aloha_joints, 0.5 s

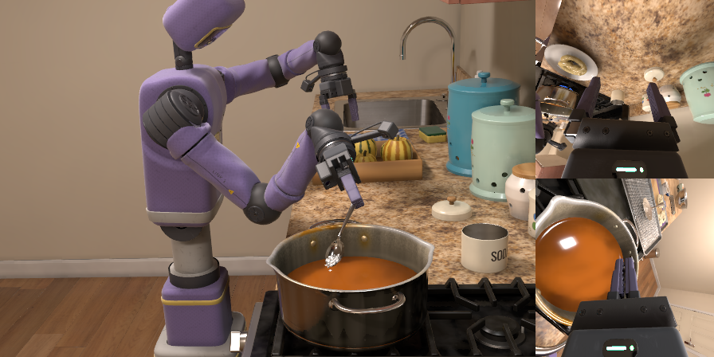R joints 41 1 18 110 -54 -91 136, 385 -385 223, 28 -83 -47, -25 -54 80, 2. L joints 91 56 -67 109 96 -96 4, 362 158 228, 16 -20 -97, 77 63 0, 68. Torso joints 446. Camera 378 -1395 591, -12 94 -31, 99 11 -7
[1.595, 0.970, -1.170, 1.907, 1.670, -1.671, 0.067, 1.00, 0.711, 0.010, 0.309, 1.926, -0.942, -1.587, 2.382, 0.03, 0.446]

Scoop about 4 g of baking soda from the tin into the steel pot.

[1.596, 0.970, -1.170, 1.907, 1.671, -1.672, 0.068, 1.00, 1.007, -0.019, 0.604, 1.908, -0.766, -1.795, 2.380, 0.00, 0.446]
